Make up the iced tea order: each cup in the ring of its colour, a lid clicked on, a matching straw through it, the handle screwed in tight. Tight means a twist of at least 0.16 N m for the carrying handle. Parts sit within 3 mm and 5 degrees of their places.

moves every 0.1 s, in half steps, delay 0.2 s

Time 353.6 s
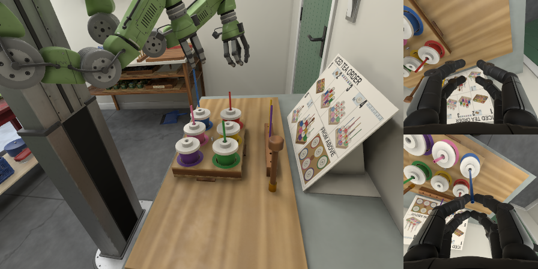C533 R489552444525597507475500597003t518494647i518513647m482505646r482493646e425535398 L529567478520597484562500578019t518518646i518482647m482482647r482517647e447538476

hold
R499502498
R499506498
R497510499
R497514499e497508497
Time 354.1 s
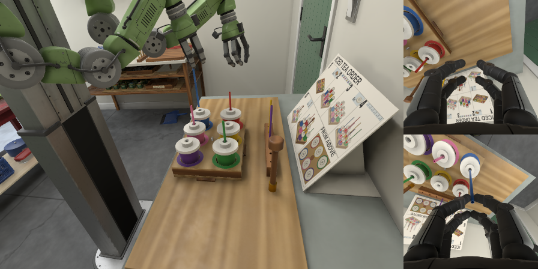C533 R489552444525597507475500597003t518494647i518513647m482505646r482493646e425535398 L529567478520597484562500578019t518518646i518482647m482482647r482517647e447538476

R497518499e494508496
R497520497e493508494
R497524497e492510493
R497530497
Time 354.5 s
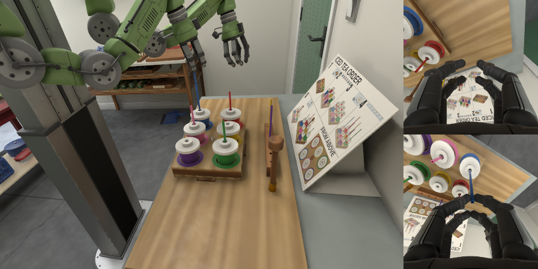C533 R489556444525597507475500597003t518494647i518513647m482505646r482493646e424537397 L529567478520597484562500578019t518518646i518482647m482482647r482517647e447538476

R498542495
R498554495
R498562495
R498562495
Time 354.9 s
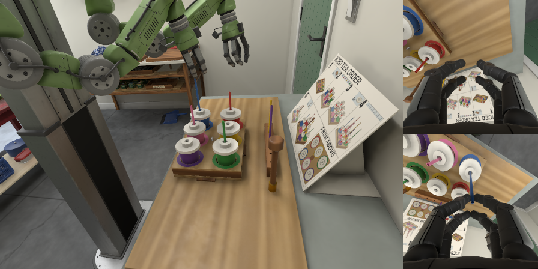C533 R489562444525597507475500597003t518494647i518513647m482505646r482493646e423540396 L529567478520597484562500578019t518518646i518482647m482482647r482517647e447538476

R496554495
R497544497
R497530497
R499520498
